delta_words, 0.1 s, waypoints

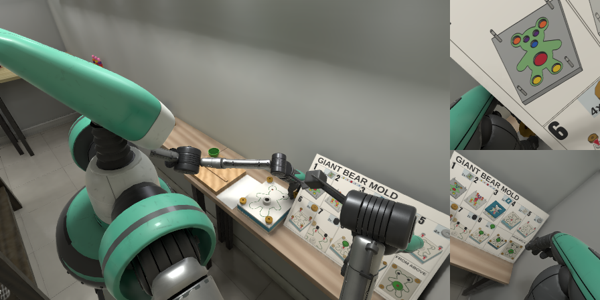R 249 441 258, 0 100 0, 83 0 55, 96, tips 15 -12 123, 21 106 124, 4 106 125, -13 107 122, -28 104 102. L 256 742 686, 0 100 -1, -82 0 -57, 24, tips 15 -26 124, 24 -65 125, 6 -65 126, -10 -40 66, -21 -39 59. Base. Camera 810, -2 60 80, 100 3 0

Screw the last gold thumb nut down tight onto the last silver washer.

R left 1 up 1 tipaway 0 L left 1 away 1 cw 8 close 17t501490499i499502500m500503499r500500497l501499498 B500500500
